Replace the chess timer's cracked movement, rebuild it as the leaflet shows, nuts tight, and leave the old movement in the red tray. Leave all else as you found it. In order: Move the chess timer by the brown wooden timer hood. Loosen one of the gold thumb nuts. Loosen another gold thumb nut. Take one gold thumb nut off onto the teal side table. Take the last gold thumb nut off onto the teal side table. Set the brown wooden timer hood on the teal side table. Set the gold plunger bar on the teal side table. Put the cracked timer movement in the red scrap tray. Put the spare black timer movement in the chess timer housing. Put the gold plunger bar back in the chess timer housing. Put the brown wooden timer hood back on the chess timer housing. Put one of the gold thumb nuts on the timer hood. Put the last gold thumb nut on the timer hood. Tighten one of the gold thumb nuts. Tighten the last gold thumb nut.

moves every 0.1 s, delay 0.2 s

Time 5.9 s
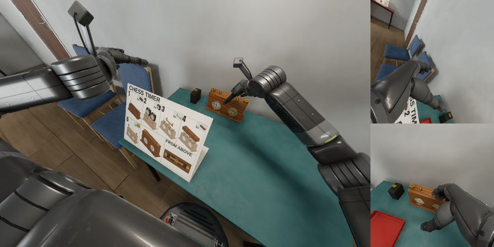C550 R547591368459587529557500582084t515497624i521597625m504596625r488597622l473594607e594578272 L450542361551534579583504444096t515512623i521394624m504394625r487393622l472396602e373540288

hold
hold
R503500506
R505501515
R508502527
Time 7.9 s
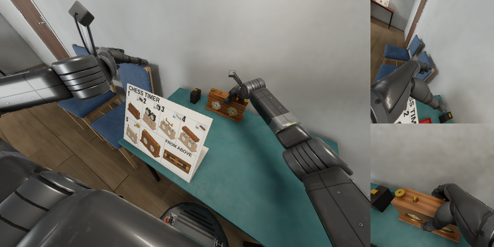C550 R555614394459587529557499582084t515497624i521597625m504596625r488597622l474595607e576577282 L450542361551534579583505444096t515512623i521394624m504394625r487393622l472396602e373539287

Rt500503500i500496500m500497500r500497500l498500500
R500500498t500508500i500490500m500492500r500492500l499499500
Rt500512500i500487500m500488500r500488500
Rt500511500i500487500m500488500r500488500
Rt500511500i500487500m500488500r500488500
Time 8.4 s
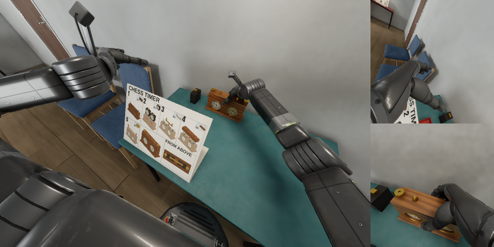C550 R555614394459587529557500582077t515501625i521592625m504593625r488593622l473596606e576577281 L450542361551534579583504444096t515512623i521394624m504394625r487393622l472396602e373539287

Rt500510500i500488500m500488500r500488500
Rt500506500i500497500m500499500r500494500l499498501
Rt501525496i500489498m500497498l499497501
Rt503543488i499480495m500492497r500495499l499497501
Rt504547485i499476494m500489497r500493499l499499501
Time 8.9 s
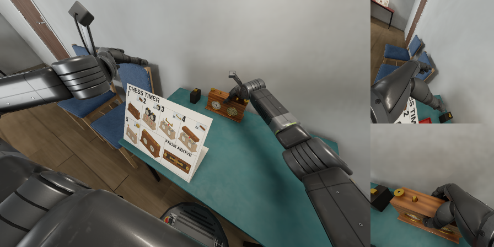C550 R555614394459587529557499582054t515510625i521578626m504579626r488578622l473594607e576577281 L450542360551534579583505444096t515512623i521394624m504394625r487393622l472396602e373540287

Rt505548483i499472493m500485496l500494502
Rl500494502
Rm500486497l500496501
hold
hold
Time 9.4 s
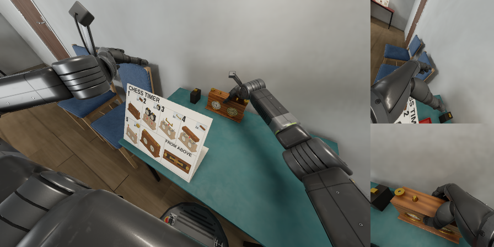C550 R554614394459587528556500583051t516512625i520578625m504578625r487578622l473590609e576577281 L450542361551534579583505444096t515512623i521394624m504394625r487393622l472396602e373539287

R500494498
R500488498
R500479498
R500471495
R501475478501498501500t502549482r501493499l500503499
R503483458500496500500
